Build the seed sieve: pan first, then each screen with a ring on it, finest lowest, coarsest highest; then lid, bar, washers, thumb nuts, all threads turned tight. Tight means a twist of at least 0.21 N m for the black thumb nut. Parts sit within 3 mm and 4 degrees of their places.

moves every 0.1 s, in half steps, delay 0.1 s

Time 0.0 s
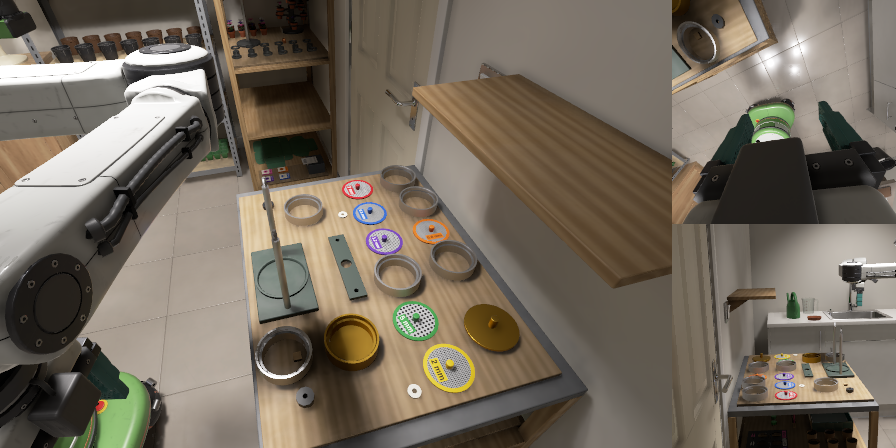C543 R443594275500600500503500400094e452544357

hold
B502500502
B506500506
B511501512
B516502519
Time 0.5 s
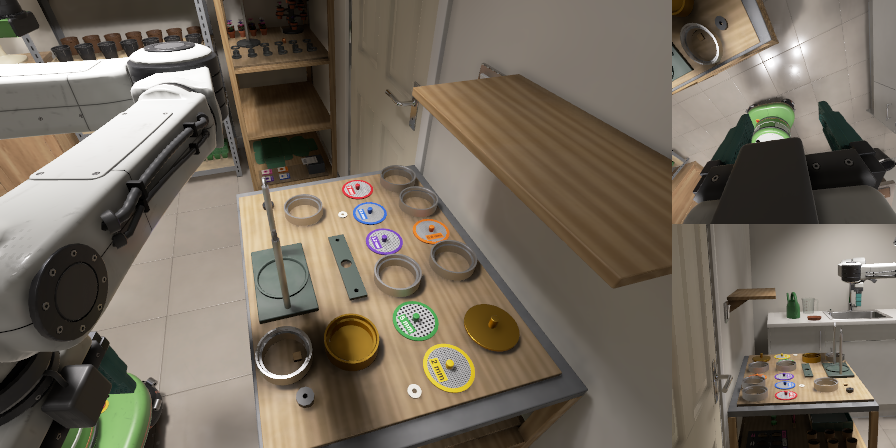C543 R446594277500600500504500400094e453544358

B521502525
B526502530
B530502534
B533503537
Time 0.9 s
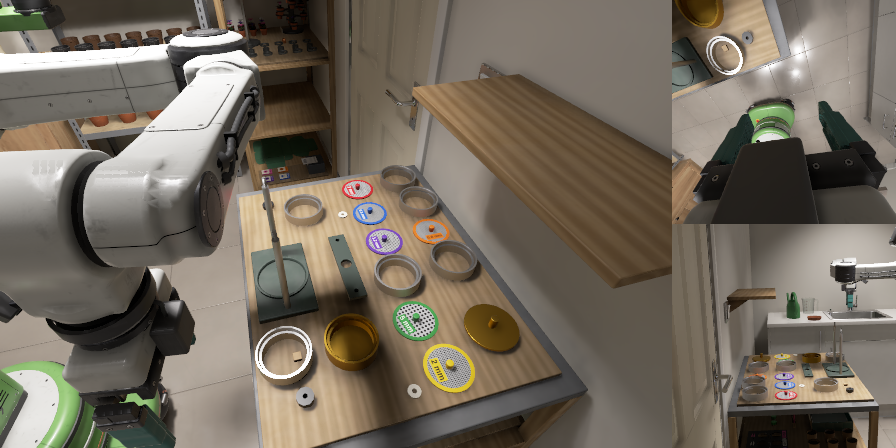C543 R459594292500600500512500401094e460544372

B535504540
B536504542
B536504542
B536503541
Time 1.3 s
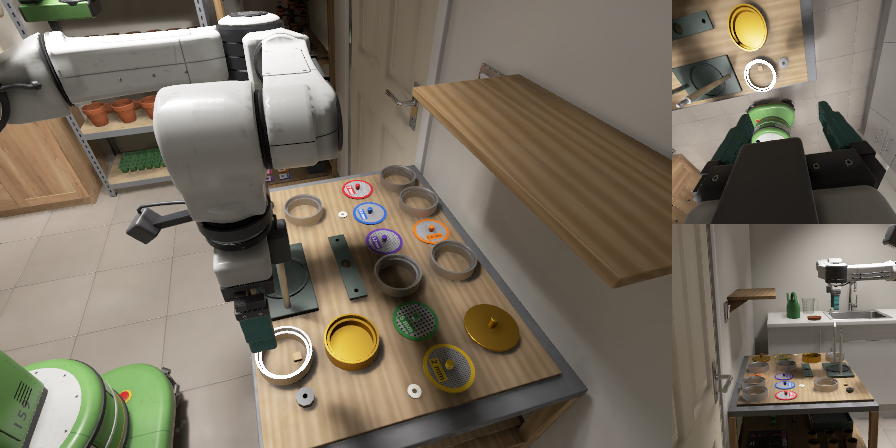C543 R478594317500600500524500403094e469544395

B534503539
B532503537
B529503534
B526503529
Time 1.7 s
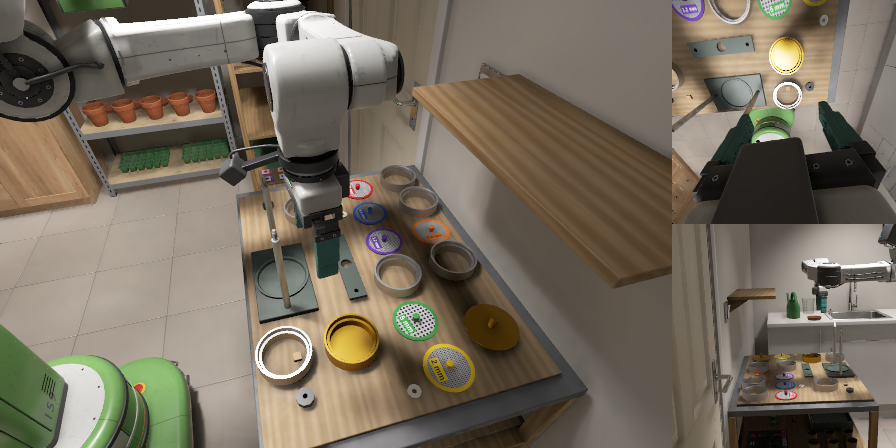C543 R493594343500600500535500406094e475544420

B521502524
B516501518
B510500512
hold
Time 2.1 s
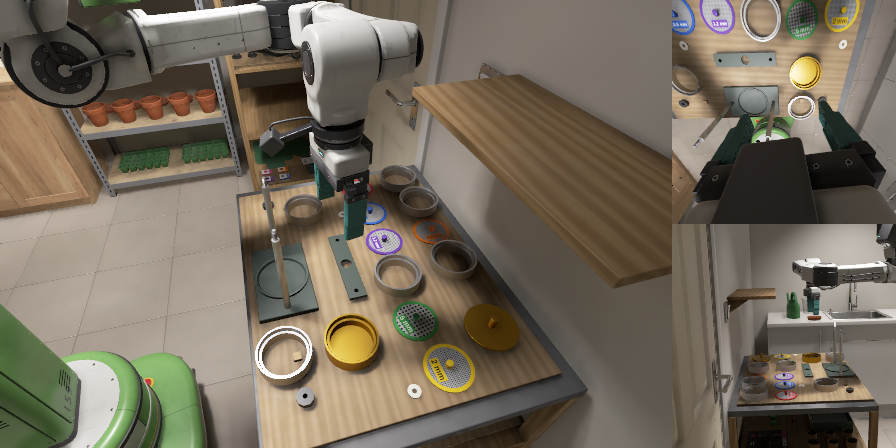C543 R501594358500600500541500409094e477544436

hold
hold
hold
R503522497500506500460
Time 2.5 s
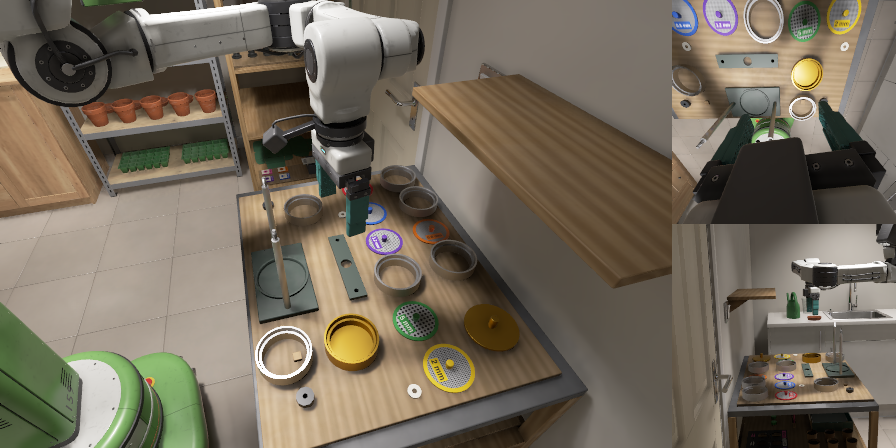C543 R501594359500600500542500409094e478544437

R506548492500514500460
R509570487500524500460
R511578487500532500500
R513584486500534500460e505540486
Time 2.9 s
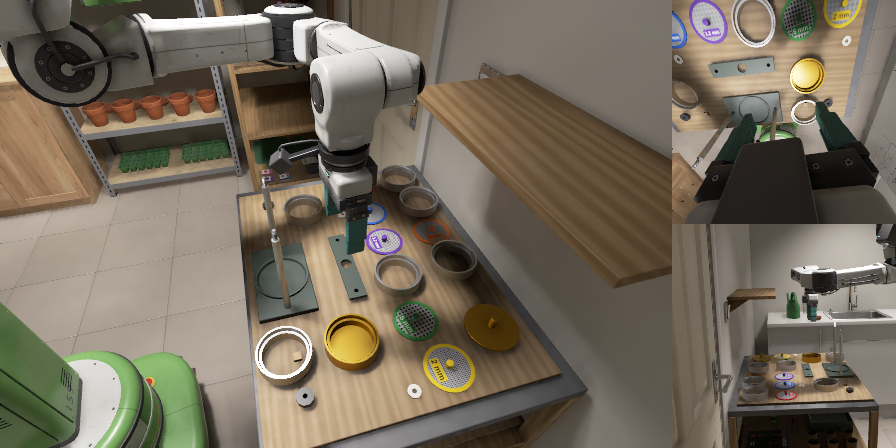C543 R503607356500600500527500404078e478552435

R513586486500536500460e504538484
R511586487499536498468e503538482
R511586487499536498500e502542483
R511588487500534500500e503540481
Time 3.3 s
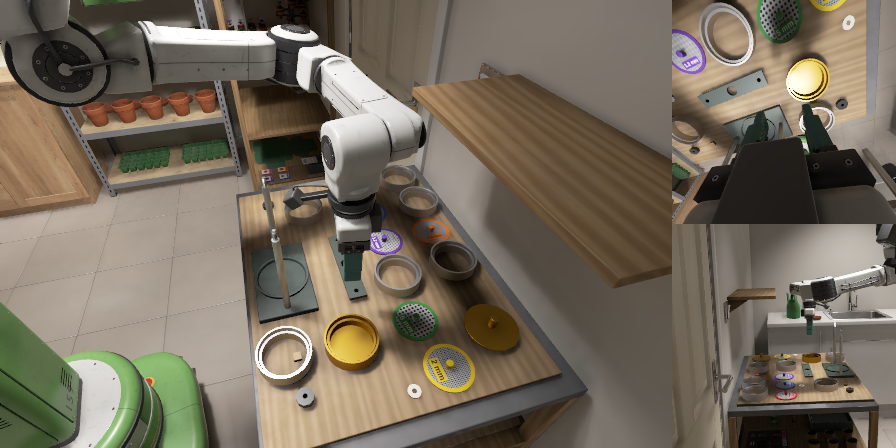C543 R505623354500600500504500400046e479558432

R513586486500534500500
R513584486500534500500
R511580487500534500500
R508568490499526498500
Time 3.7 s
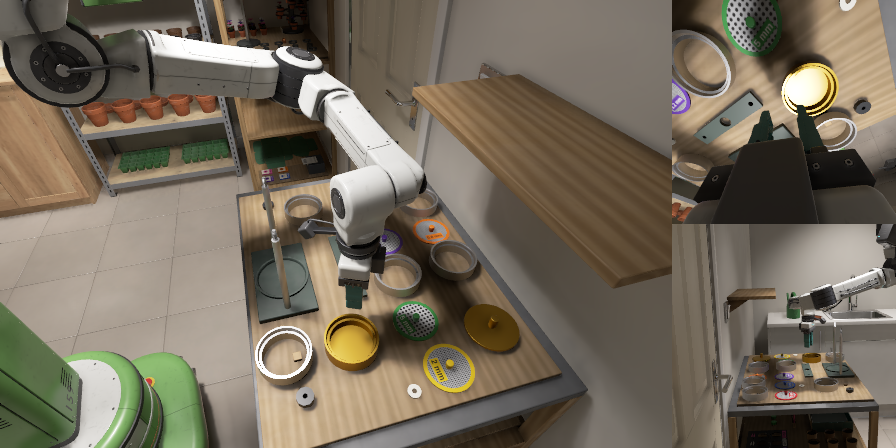C543 R508642351499600500479500402037e480566428

R505552495499516498500e499520488
R501530498500508500500
hold
hold
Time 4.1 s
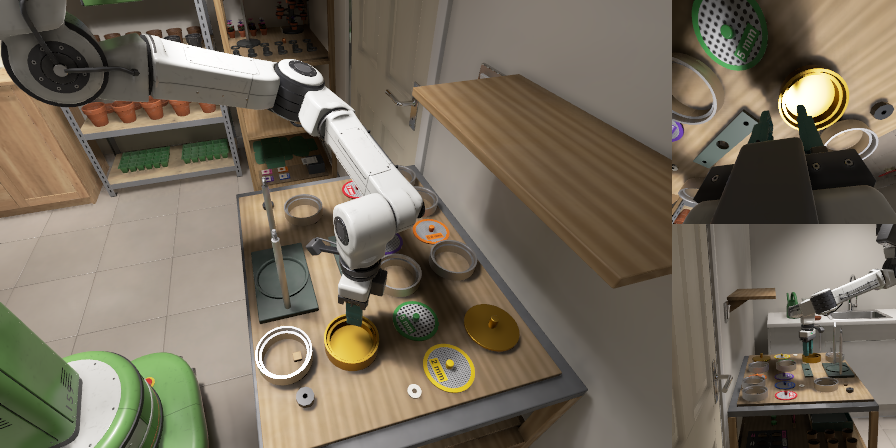C543 R509651350499600500468500405037e480572424

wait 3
R500498500
hold
R500498500
hold
hold
R501514502
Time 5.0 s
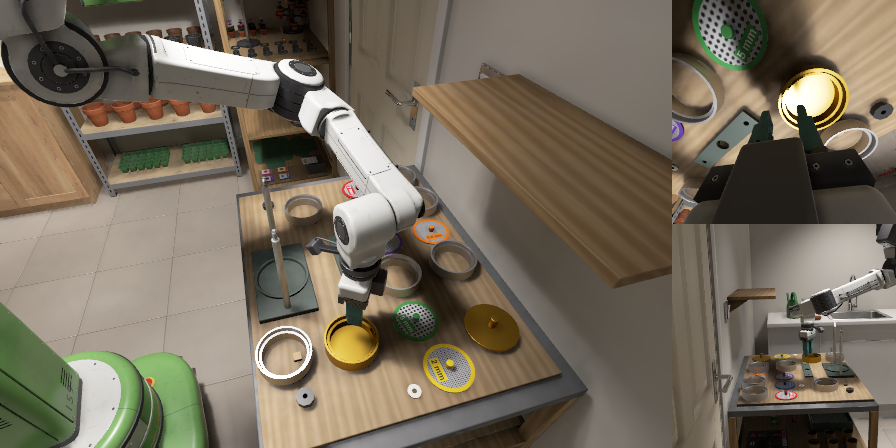C543 R509651350500600500469500405037e480571424

R503530503499500498500
R501538502
R500534500
R500526500
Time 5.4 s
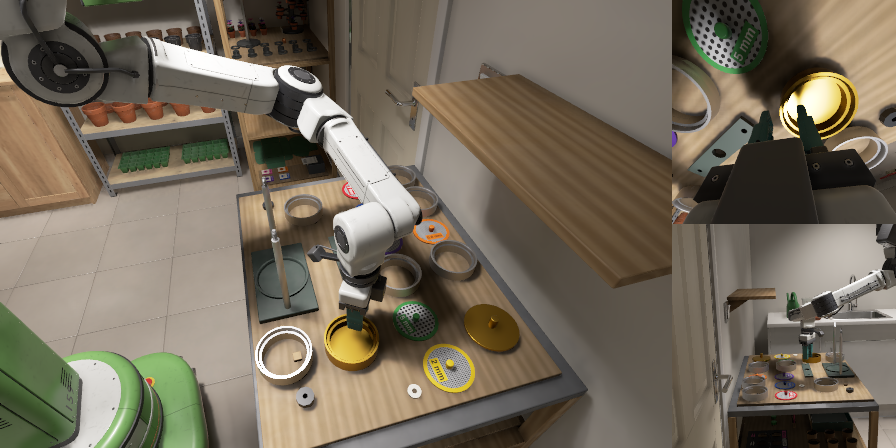C543 R509657350500600500469500405037e479574424

R500516500
R500506500
hold
hold
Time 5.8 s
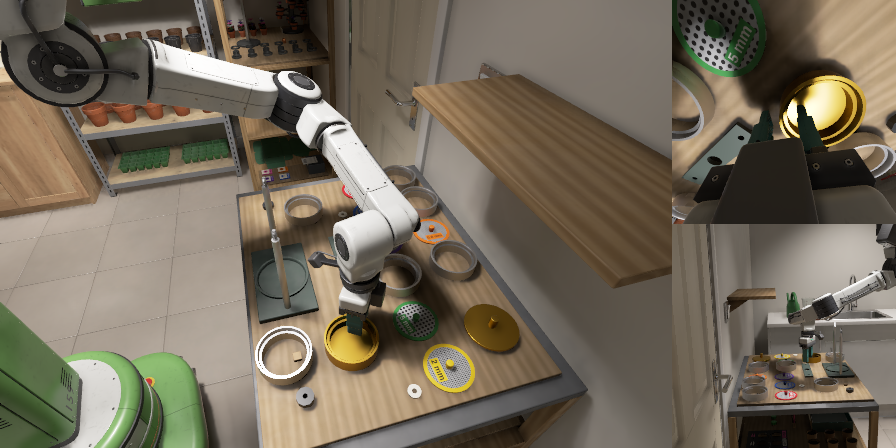C543 R509660350500600500469500405037e478577423

R500500500500500500464
hold
hold
hold
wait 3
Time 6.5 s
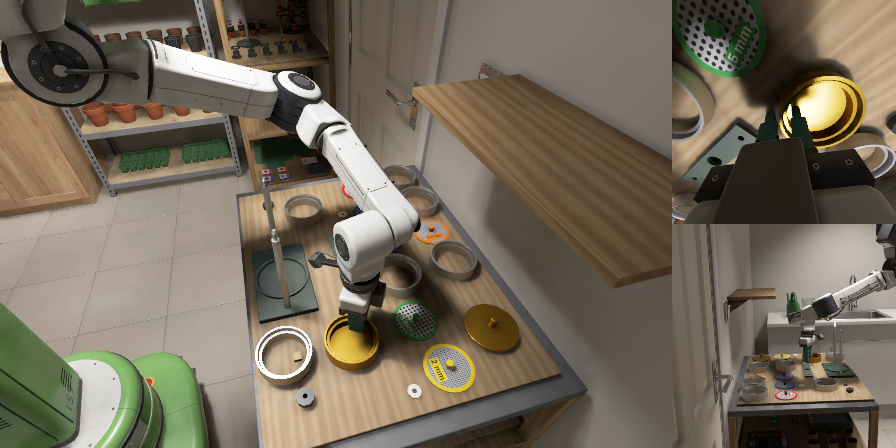C543 R509660350500600500469500405018e478577423

hold
hold
hold
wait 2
R497478513500504500500e502480514
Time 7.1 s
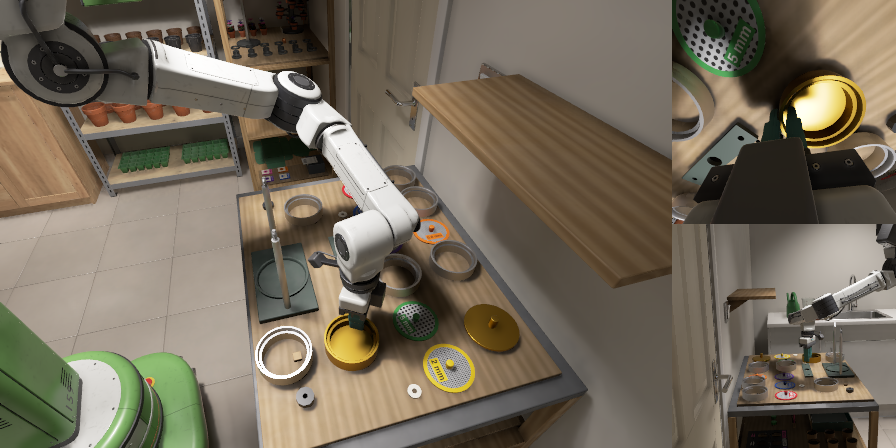C543 R509660350500600500468500405012e478577423

R496460532500512500500
R493460558500524500500
R489472580500534500500
R486480593500538500500e460470573
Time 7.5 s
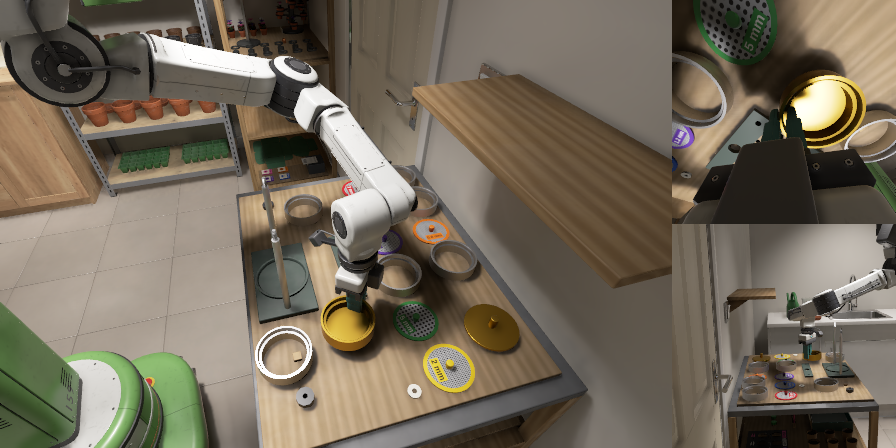C543 R508653361501600500454500411011e475570433

R482482594501538502500e458464572
R475484590501538502500e453466569
R465484584500540500500e446466569
R444486567500540500500e446470561
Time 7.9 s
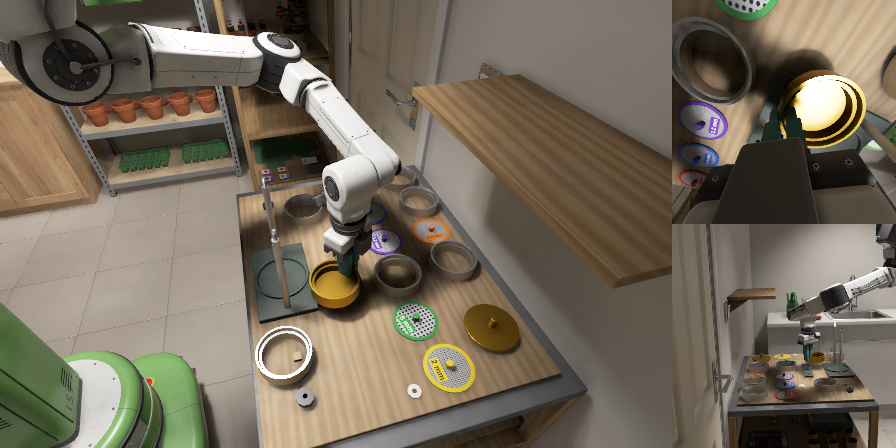C543 R503650381500600500431500428011e464563448

R425488544500538500500e450474551
R411494516501538502500e462484535
R412500495501538502500e479488520
R426510487501530502500e490498509
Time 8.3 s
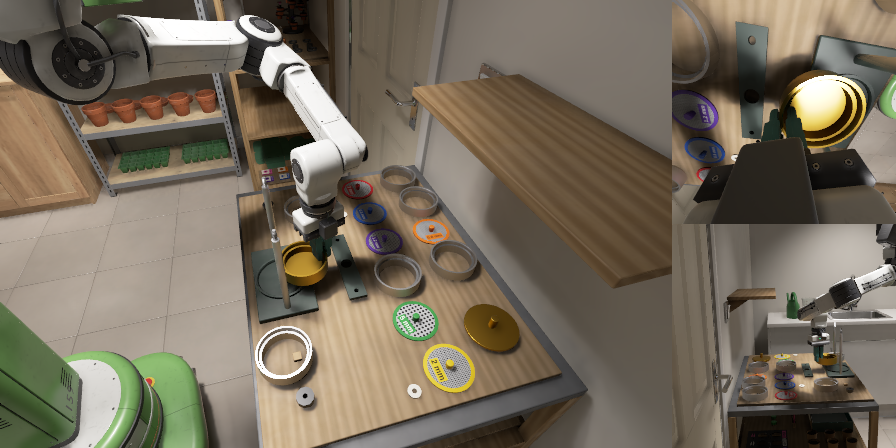C543 R488649386501600500415500447011e457560456

R445518490500520500500e495504504
R469514494498510501500
hold
hold
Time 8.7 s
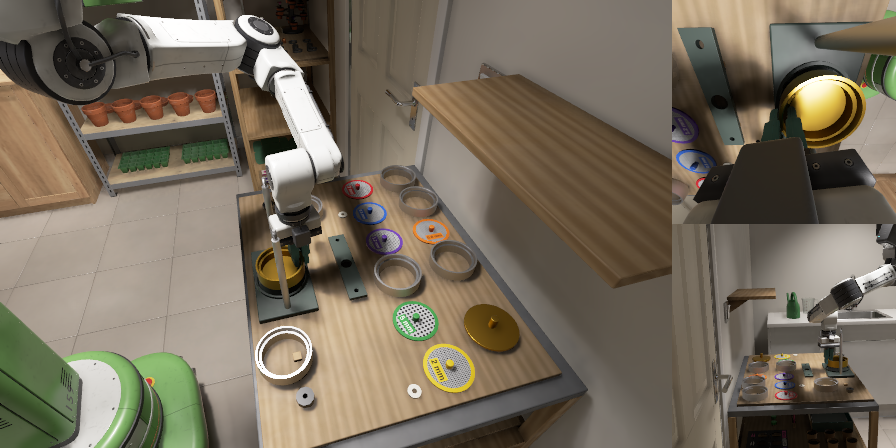C543 R478651384500600499409500459011e455560457

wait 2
R500500500
hold
R499500498
hold
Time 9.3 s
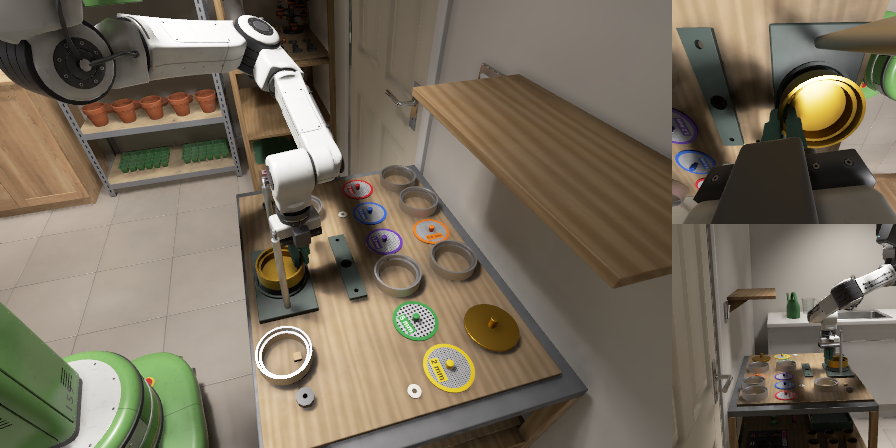C543 R478652384500600499409500459011e455560457

hold
hold
R500508500
R498518499
R498520499
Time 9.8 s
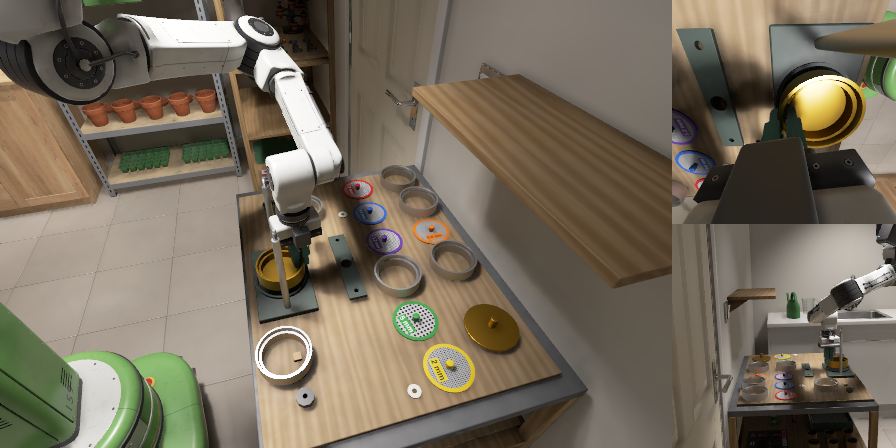C543 R478653384500600500409500459011e455562457

R498516501
R501512502
R500508500500500500519
hold
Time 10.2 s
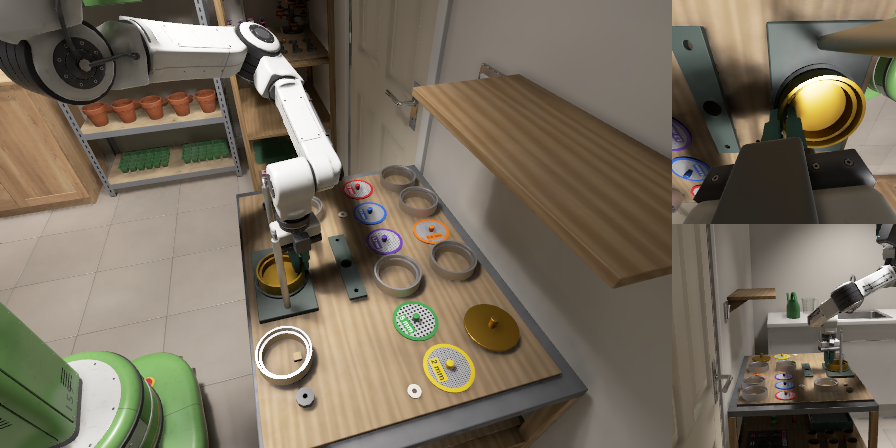C543 R478656384500600499409500459011e455563456

hold
hold
hold
R500500500
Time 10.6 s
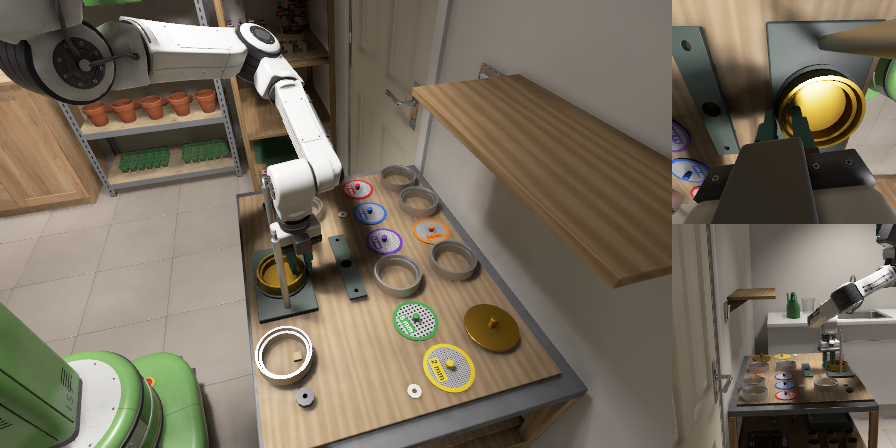C543 R478657384500600499409500459031e455564456

hold
hold
R500474500500500500508
R504452507502498501500
R526456532502488501500
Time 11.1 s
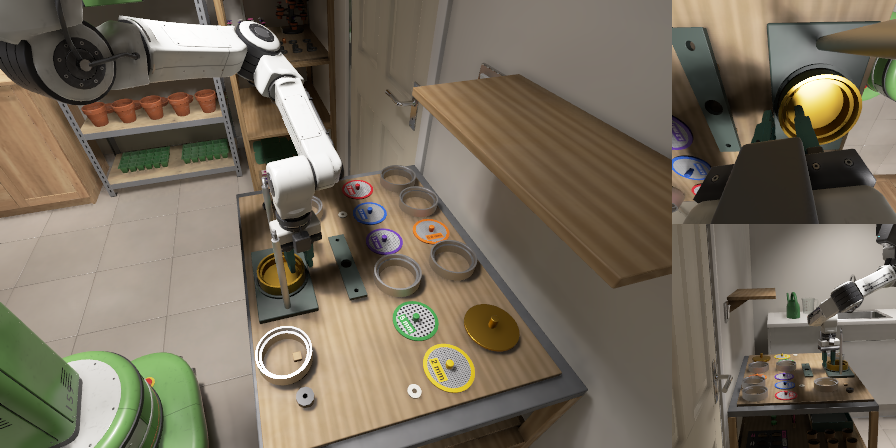C543 R478653384500600499409500459030e455563456

R547478558500476500500
R560494575500468500500e466484526
R563504578500464500500e470490521
R566508579500462500500e475498515
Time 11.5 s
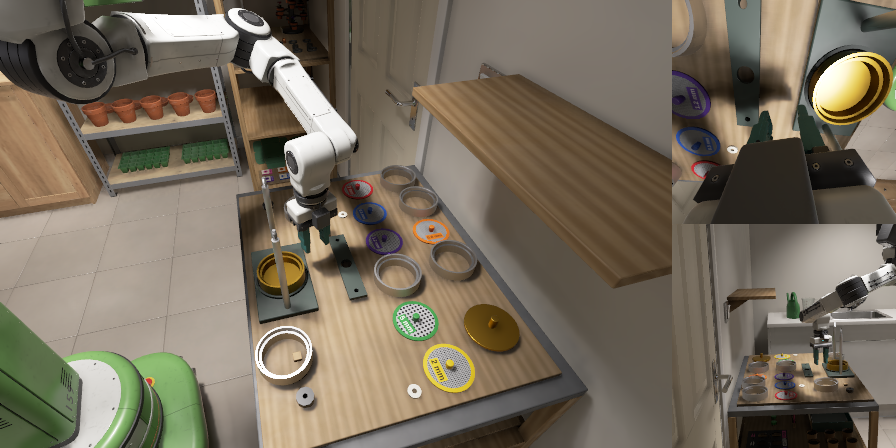C543 R488649396500600500418500443038e451557461

R566508581500462500500e478504512
R566504581500464500500e484506509
R566504579499464498500e489506505
R566502579501462498500
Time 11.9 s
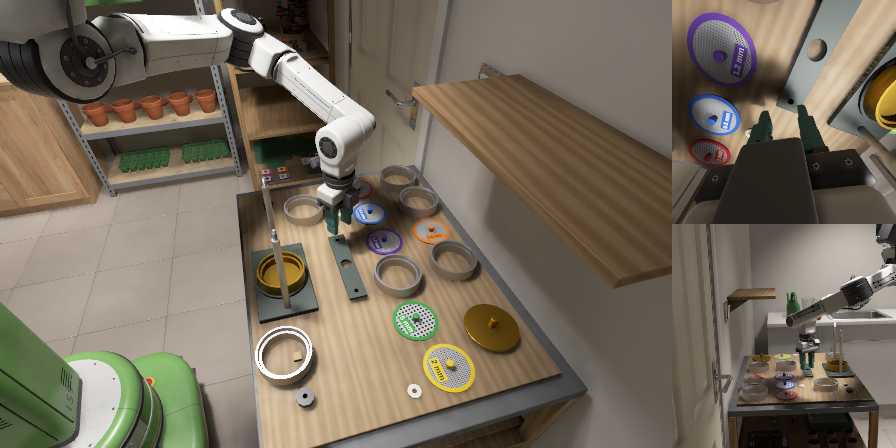C543 R504651415500600500439499421038e446558463

R566500579502462499500
R563500576500466500500
R557502571500468500500
R545512556500476500500e514508490
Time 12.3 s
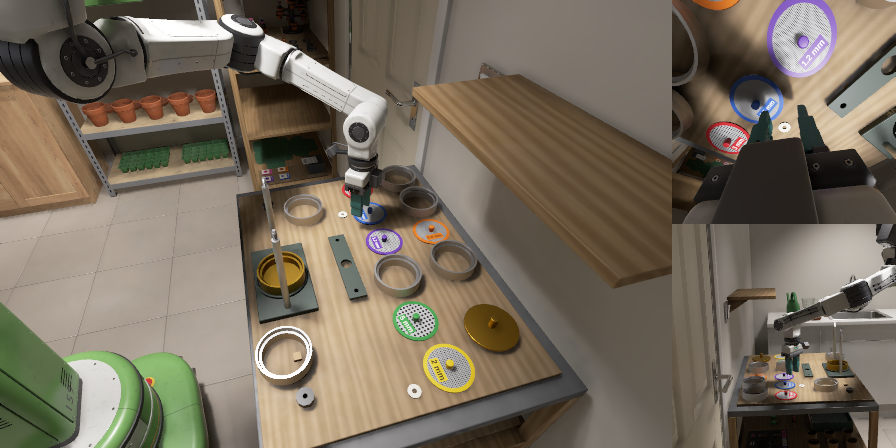C543 R515651430499600500459499409038e446560463

R532520541501484498500
R516514520501492498500
R506504507
hold
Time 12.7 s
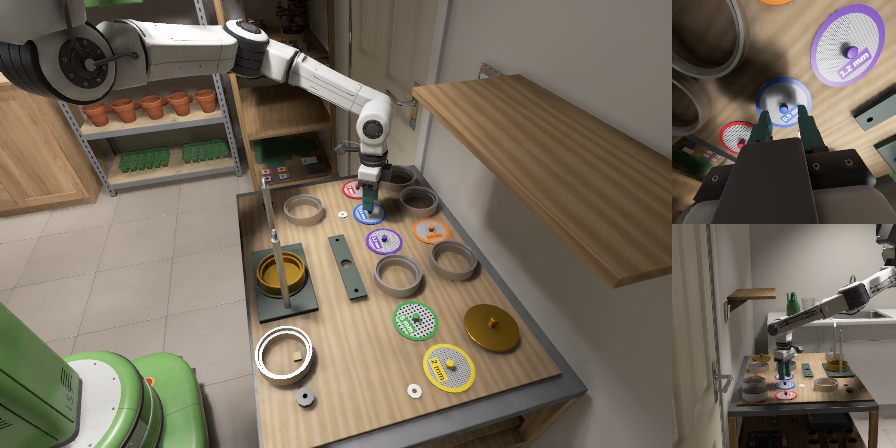C543 R521654437500600500469500405038e449562461

hold
R498512501
R498522501
R498528499
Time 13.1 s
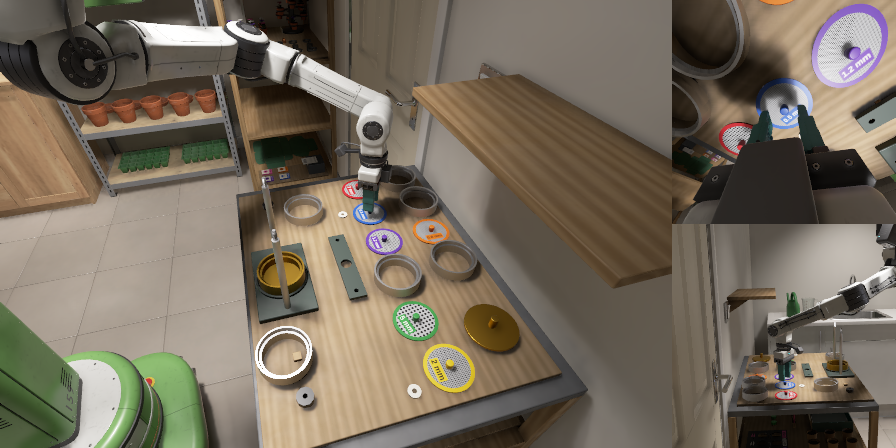C543 R521656437500600500468500405038e449563460

R500524500
R500518500
R500512500
hold
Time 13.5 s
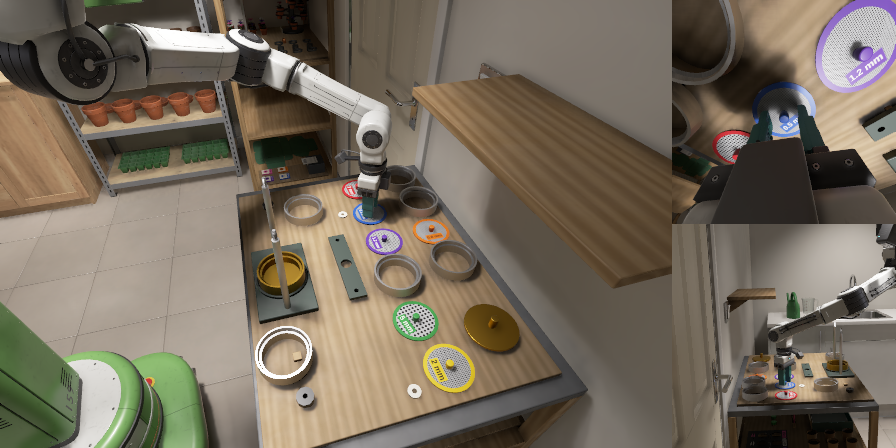C543 R521660437500600500468500405038e449566459

hold
R500498500500500500462
hold
hold
R500500500
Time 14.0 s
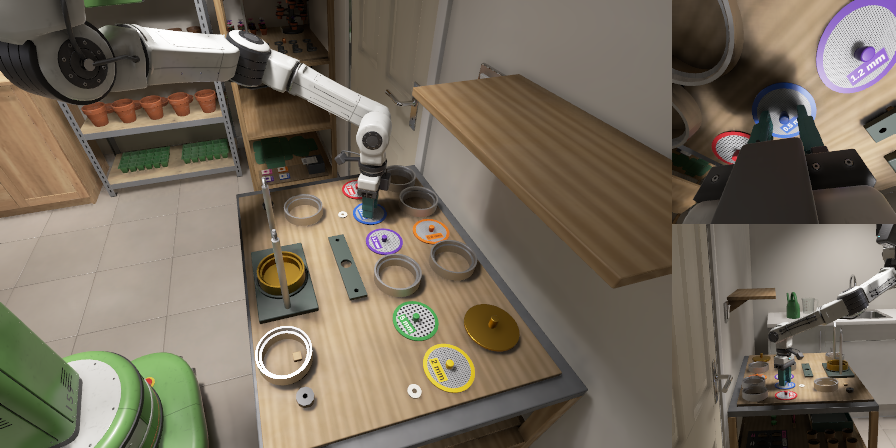C543 R521661437500600500468500405028e449567459

hold
hold
hold
hold
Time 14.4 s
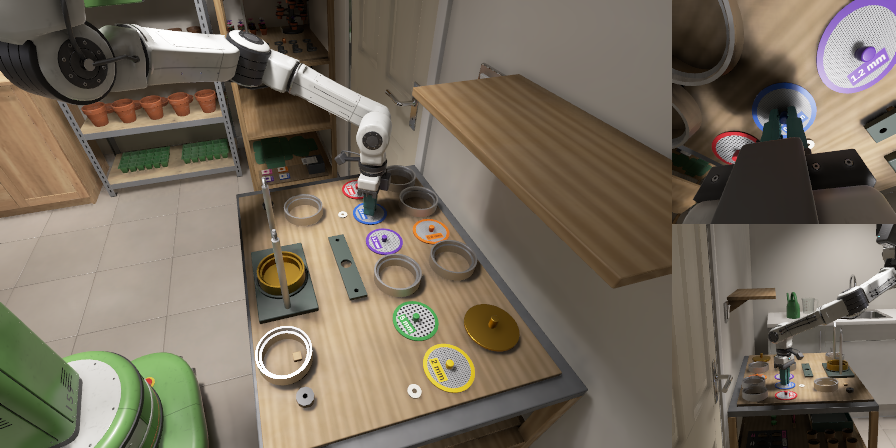C543 R521661437500600500468500405013e449567459

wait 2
R494480487500498500500
R490462470500494500500
R480458443500488500500e504468507
R472466421501484502500
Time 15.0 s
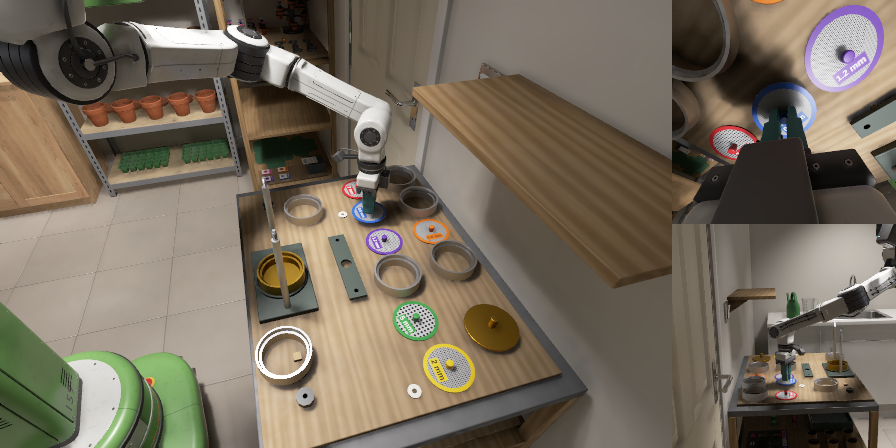C543 R519655431500600500473500404013e449563460

R468470405501482502500
R464472400500480500500
R462472400500478500500
R458472402498478501500e522490488
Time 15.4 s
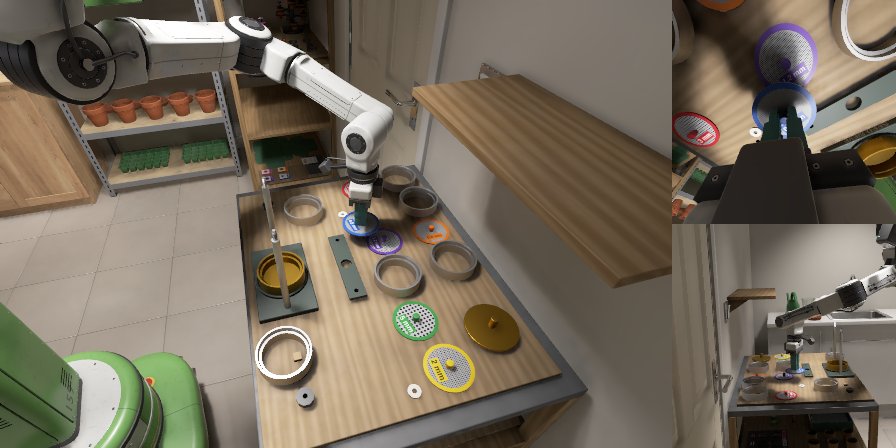C543 R512649411500600501487501401013e452560459

R449474404498478501500e520492488
R440478409500478500500e519498486
R430482420501478502500e514502490
R421486431499478502500e507506494
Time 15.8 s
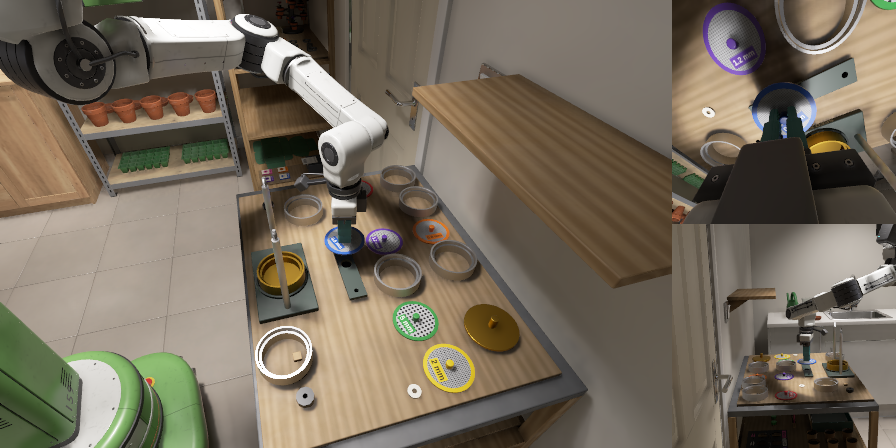C543 R499644392500600501502501400013e456559457

R408490445498478501500
R401494457500478500500
R400498468500480500500
R408502476500482500500e483520505
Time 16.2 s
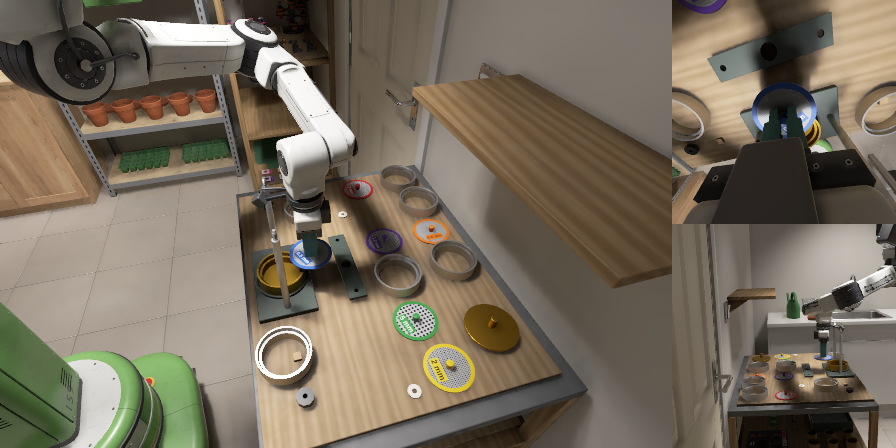C543 R482643383500600500516500401013e455561457

R427510483501486502500e488520501
R449518487501492502500e493522498
R473516491
R491506496500498500500
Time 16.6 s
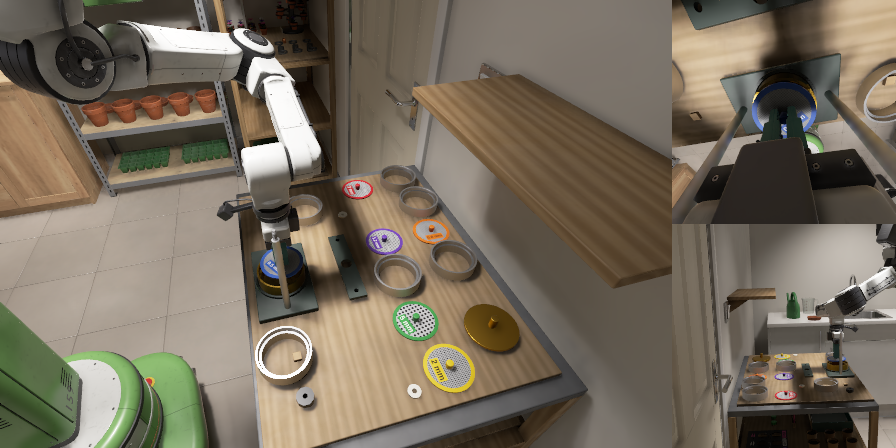C543 R468646379500600500525500403013e451567458

hold
hold
R500510500
R500520500
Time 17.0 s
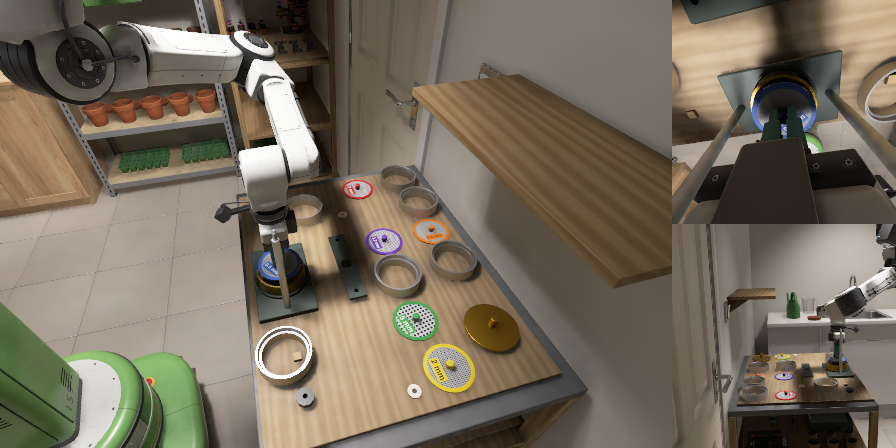C543 R468647379500600500525500403013e451568457

R500524500
R500520500
R501514502
R500508500500500500520
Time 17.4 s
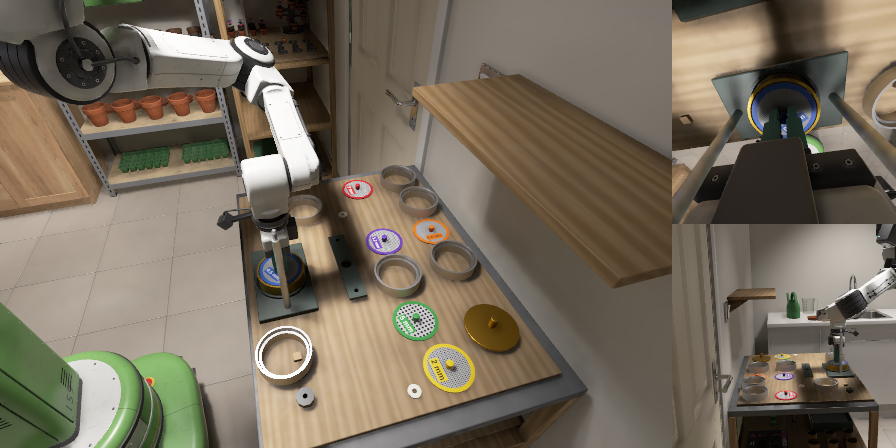C543 R468651379500600500525500403013e451570457

R500504500
hold
hold
hold
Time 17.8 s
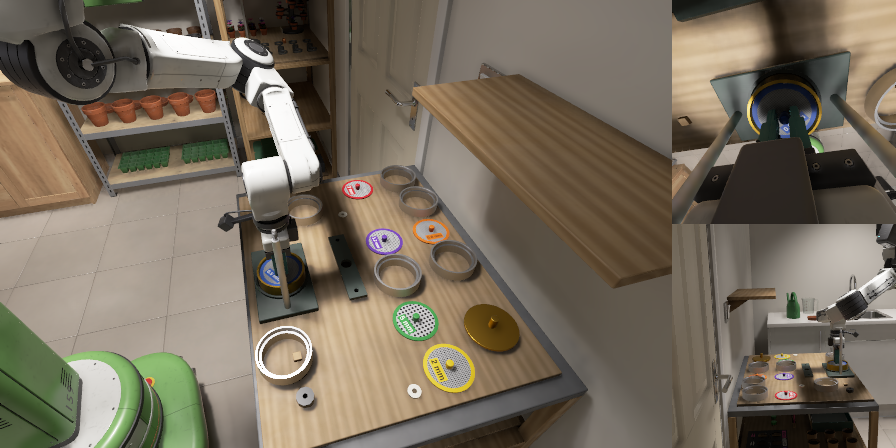C543 R468652379500600500525500403027e450571457

hold
hold
hold
R504476501
R513458503500502500500
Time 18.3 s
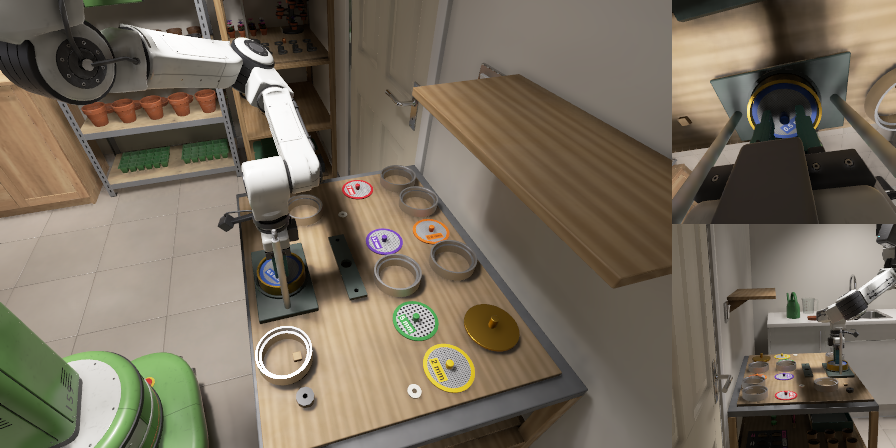C543 R468651379500600500525500403033e451571457

R545466512500510500503e514462505
R576488520500516500500e520464499
R596502525500520500500e523472494
R599508529500524500500e522482490
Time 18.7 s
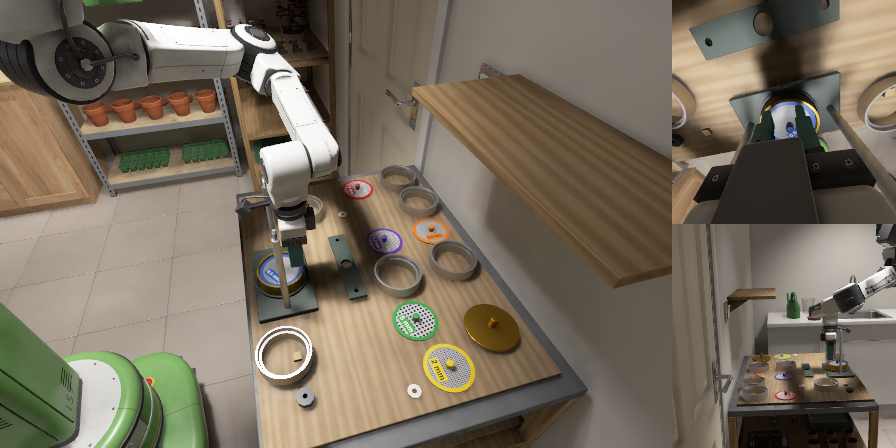C543 R479646382500600500517500401034e453564457

R598510539500526500500e515484494
R593510551500526500500e508486498
R584508564500526500500e499488504
R575506575499526498500e494488508
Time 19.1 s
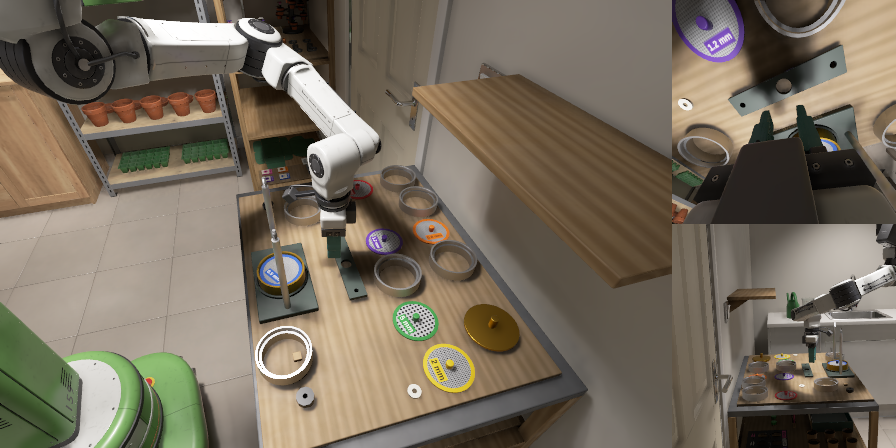C543 R499648392499600500499500400036e457561456

R565502584499526498500e487492512
R558500590500526500500e485492513
R550502592500526500500e485492513
R547500595499526498500
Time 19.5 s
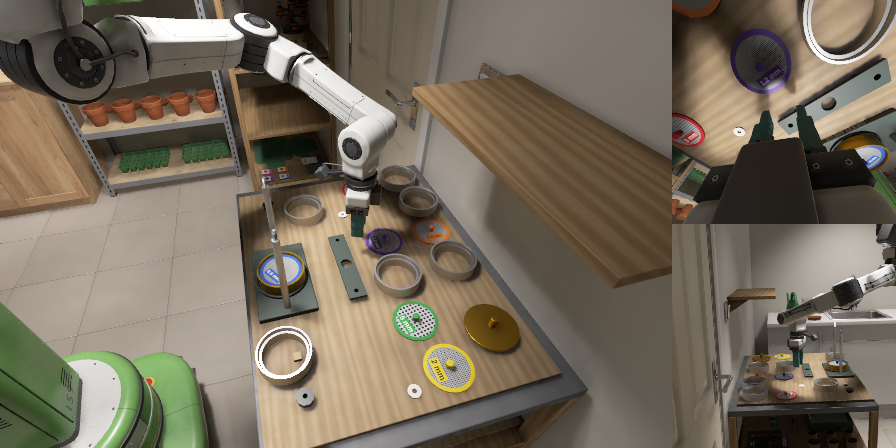C543 R513649409499600500480500402036e455559458

R544500598499526498500
R544500598500526500500
R543500596502526499500
R542500598502526499500e503500497
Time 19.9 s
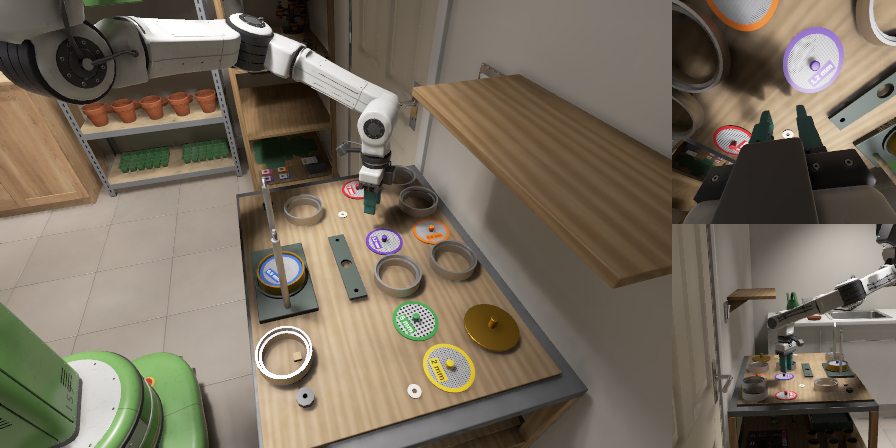C543 R522649430499600499462499407036e452559459

R542500598500526500500
R543498596499526498500
R542500590501524498500
R537502583502520499500
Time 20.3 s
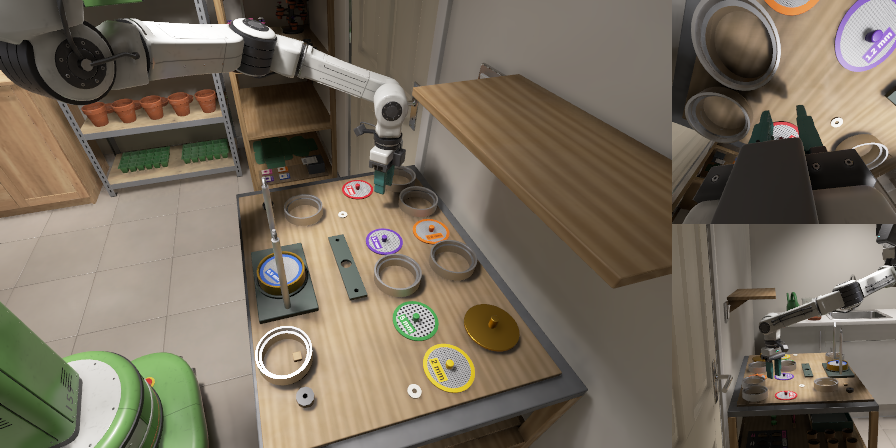C543 R532649453500600500444500417036e455562457

R528512565500514500500
R521520546502510499500
R511516524502506499500
hold
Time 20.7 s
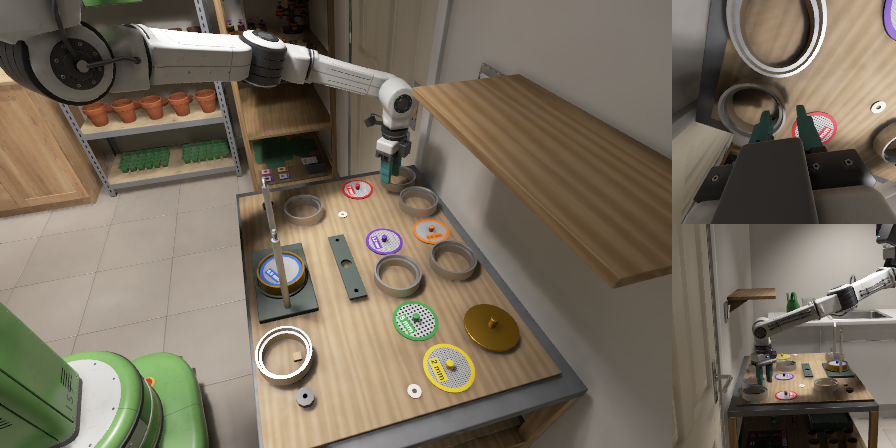C543 R537652463499600500438499422036e460566451

hold
hold
R500512500
R500526500
R500534500
